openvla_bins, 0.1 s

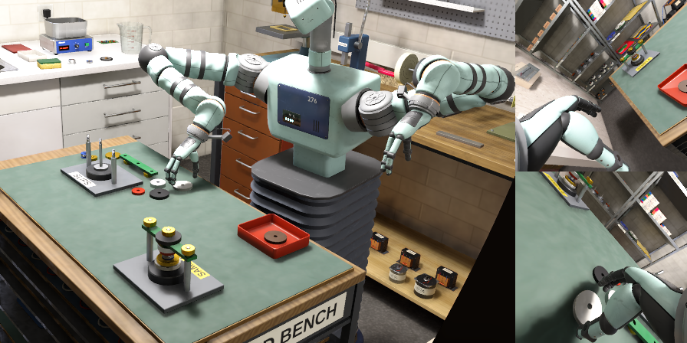R -208 17 1750, -8 92 38, -73 21 -65, 67, tips 13 0 104, 20 79 106, 6 79 105. L 297 -20 1326, -7 91 40, 64 -26 72, 81, tips 13 10 103, 18 -89 104, 3 -90 105. Camera 767, 7 -92 -40

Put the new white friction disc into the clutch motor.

127 130 129 128 128 128 210 128 128 128 128 128 128 128 128 128 128 128 128 128 128 128 255 128 128 128 128 128 128 128 128 128
